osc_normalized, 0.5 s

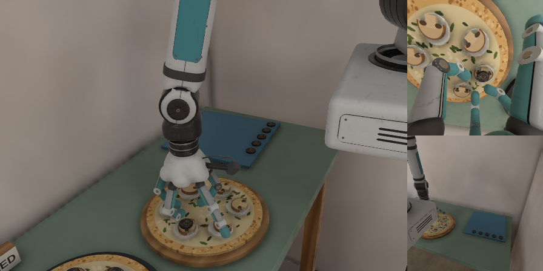R 429 172 70, 0 0 -100, 68 73 0, 36, tips 0 -26 132, 112 -37 130, 15 21 132, -15 21 132, -112 -37 130. Base. Camera 107 694 574, 41 -78 -47, -89 -44 -5

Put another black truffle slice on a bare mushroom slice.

[-0.015, -0.654, 0.095, 0.006, 0.001, -0.010, 0.55, 0.000, 0.000, 0.000, 0.000, 0.000, 0.000, 0.000, 0.000, 0.000, 0.000, 0.000, 0.000, 0.000, 0.000, 0.000, 0.000, 0.000, 0.000]
